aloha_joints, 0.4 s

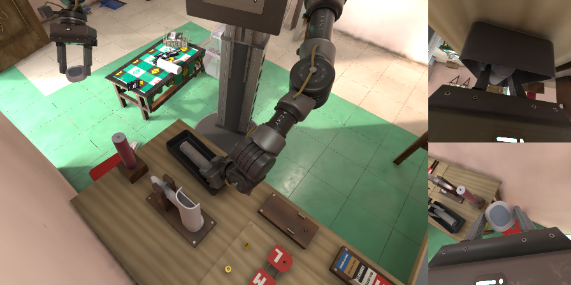R joints 84 63 -71 125 -71 -23 -52, 559 -326 276, 64 20 -74, 30 -96 0, 61. L joints 73 12 -99 38 -67 44 3, 578 103 33, -29 -64 -71, 91 -42 0, 37. Torso joints 770. Base. Camera 956 261 736, -55 -21 -81, -38 93 2
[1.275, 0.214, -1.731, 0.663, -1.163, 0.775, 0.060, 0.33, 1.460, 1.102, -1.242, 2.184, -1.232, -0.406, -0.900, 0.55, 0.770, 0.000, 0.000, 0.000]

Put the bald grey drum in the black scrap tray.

[1.274, 0.202, -1.752, 0.641, -1.153, 0.793, 0.055, 0.51, 1.459, 1.104, -1.241, 2.184, -1.230, -0.406, -0.902, 0.45, 0.770, 0.000, 0.000, 0.000]
